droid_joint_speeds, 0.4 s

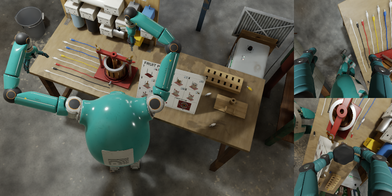R joints 135 55 -81 80 -58 107 -126, 459 -115 369, -1 -1 -100, 100 9 -1, 44, tips 0 -31 145, 12 31 147, -12 30 146. L joints 106 108 -63 98 -68 113 -30, 361 469 315, 1 0 -100, 64 -77 1, 126, tips 0 75 145, 12 -74 147, -12 -74 147. Torso joints 458. Base. Camera -621 -98 1771, 44 -5 -90, -7 -100 3

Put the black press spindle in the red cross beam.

[0.16, -0.62, 0.01, -0.52, 0.07, 0.03, -0.77, 0.76, 0.000, 0.000, 0.000, 0.000, 0.000, 0.000, 0.000, 0.000, 0.000, 0.01, 0.00, 0.00, 0.00, 0.00, 0.01, 0.01, 0.00, 0.000, 0.000, 0.000, 0.000, 0.000, 0.000, 0.000, 0.000, 0.000, -0.001, 0.000, 0.000, 0.000]
